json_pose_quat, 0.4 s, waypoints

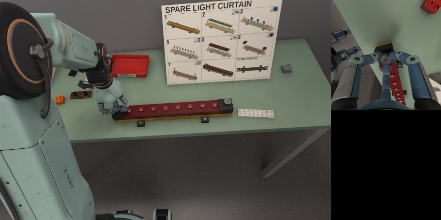R 398 16 68, 0 0 -100, 70 -71 0, 20, tips 0 -18 146, 15 8 146, -15 10 146. Base. Camera -29 -196 722, 53 5 -85, -3 -100 -7
{"arm": {"position": [0.398, 0.016, 0.068], "rotation": [0.000, 0.925, 0.381, -0.002], "gripper": 0.020, "thumb": [0.000, -0.018, 0.146], "index": [0.015, 0.008, 0.146], "middle": [-0.015, 0.010, 0.146]}, "base": [0.000, 0.000, 0.000]}

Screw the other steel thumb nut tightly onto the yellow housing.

{"arm": {"position": [0.398, 0.016, 0.069], "rotation": [-0.002, 0.998, -0.058, 0.001], "gripper": 0.005, "thumb": [0.000, -0.003, 0.138], "index": [-0.004, -0.003, 0.134], "middle": [0.002, -0.004, 0.133]}}
